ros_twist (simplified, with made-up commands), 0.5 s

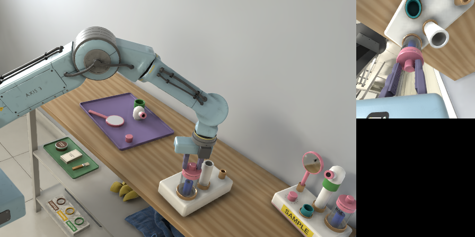R 577 -360 166, 0 0 -100, 77 -64 0, 31. Base. Camera -111 -779 818, 67 51 -53, 68 -72 17

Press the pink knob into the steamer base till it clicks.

twist: {linear: {x: 0.027, y: 0.134, z: 0.030}, angular: {x: 0.00, y: 0.00, z: -0.05}}
gripper: {position: 0.037}
cmd_vel: {linear: {x: 0.000, y: 0.000}, angular: {z: 0.000}}
